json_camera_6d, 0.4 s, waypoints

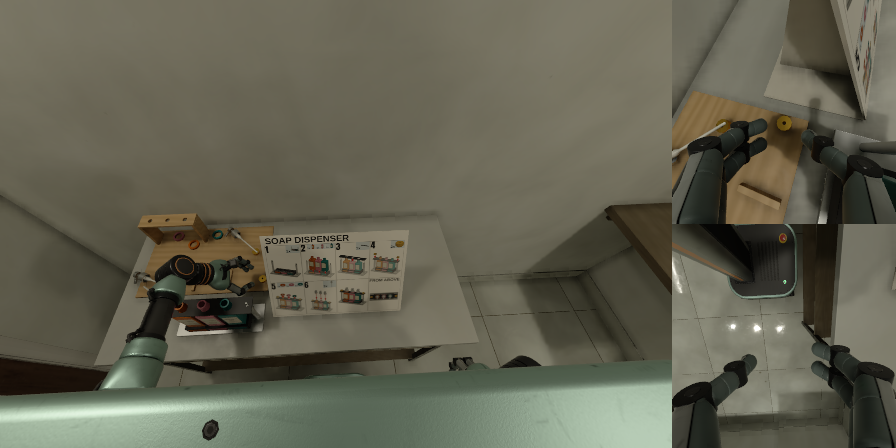R 299 391 613, 0 56 83, -5 -83 56, 59, tips 0 -39 145, 12 38 146, -12 38 146. L -283 169 846, 48 21 85, 30 87 -38, 36, tips 0 28 146, 12 -26 146, -12 -26 147. Base. Camera 1685, 0 -56 -83
{"right": {"position": [0.299, 0.391, 0.613], "rotation": [-0.999, 0.042, -0.025, -0.048, -0.828, 0.559], "gripper": 0.059, "thumb": [0.000, -0.039, 0.145], "index": [0.012, 0.038, 0.146], "middle": [-0.012, 0.038, 0.146]}, "left": {"position": [-0.283, 0.169, 0.846], "rotation": [0.823, -0.443, -0.355, 0.303, 0.872, -0.384], "gripper": 0.036, "thumb": [0.000, 0.028, 0.146], "index": [0.012, -0.026, 0.146], "middle": [-0.012, -0.026, 0.147]}, "base": [0.000, 0.000, 0.000]}

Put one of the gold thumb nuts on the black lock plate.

{"right": {"position": [0.299, 0.391, 0.614], "rotation": [-0.999, 0.042, -0.024, -0.048, -0.827, 0.560], "gripper": 0.060, "thumb": [0.000, -0.039, 0.145], "index": [0.012, 0.039, 0.147], "middle": [-0.012, 0.039, 0.147]}, "left": {"position": [-0.256, 0.189, 0.905], "rotation": [0.825, -0.442, -0.351, 0.304, 0.873, -0.382], "gripper": 0.037, "thumb": [0.000, 0.028, 0.146], "index": [0.012, -0.026, 0.146], "middle": [-0.012, -0.026, 0.147]}, "base": [0.000, 0.000, 0.000]}
